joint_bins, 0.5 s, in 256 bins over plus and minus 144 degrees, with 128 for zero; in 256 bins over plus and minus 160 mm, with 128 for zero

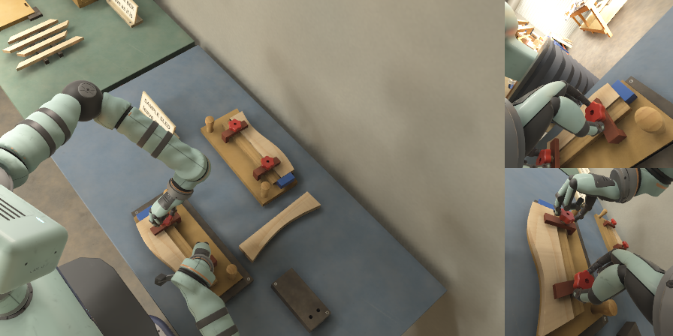R joints 34 30 -61 120 45 -88 67, 340 -6 895, -2 0 -100, 78 63 -1, 21, tips 14 17 104, 13 63 105, 5 38 53. L joints 73 43 -92 91 143 -98 -94, 344 152 896, 0 -1 -100, 100 2 0, 22, tips 13 -16 104, 12 -63 105, 5 -38 52. Torso joints 335. Base. Camera 122 -372 2066, 37 36 -86, 76 -65 5

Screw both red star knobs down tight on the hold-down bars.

113 104 136 121 111 92 164 19 127 128 127 128 128 128 128 128 128 131 121 124 134 119 110 111 25 127 129 128 128 128 128 128 128 128 128 128 128 128
